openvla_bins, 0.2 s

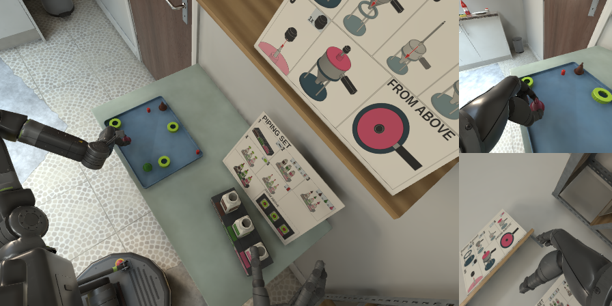R 102 193 496, 22 -91 35, 96 15 -22, 96, tips 15 -12 123, 21 106 124, 4 106 125, -13 107 122, -28 104 102. L -416 -56 1101, 32 14 94, 54 79 -30, 8, tips 15 -30 124, 15 -64 125, 6 -44 69, -10 -40 61, -21 -40 56. Base. Camera 1067, 13 -44 -89

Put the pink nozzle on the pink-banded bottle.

128 128 128 128 128 128 255 128 128 128 128 128 128 128 128 128 128 128 128 128 128 128 150 135 104 126 137 152 0 128 127 128 128 129 128 128 128 126 128 128 127 128 128 127 128 128 128
